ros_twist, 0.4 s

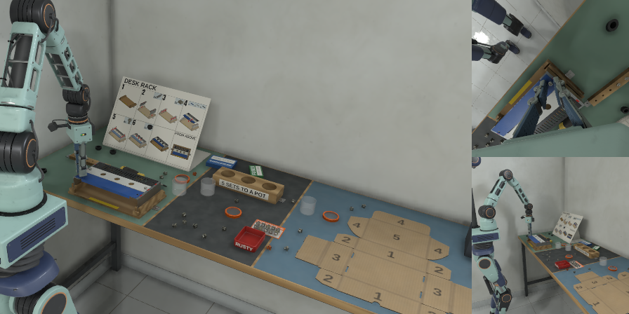R 428 126 89, 0 -1 -100, 54 84 -1, 17. Base. Camera -780 -921 962, 83 33 -45, 41 -91 9

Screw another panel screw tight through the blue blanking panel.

twist: {linear: {x: 0.001, y: -0.001, z: -0.002}, angular: {x: -0.01, y: 0.01, z: 2.00}}
gripper: {position: 0.017}
cmd_vel: {linear: {x: 0.000, y: 0.000}, angular: {z: 0.000}}
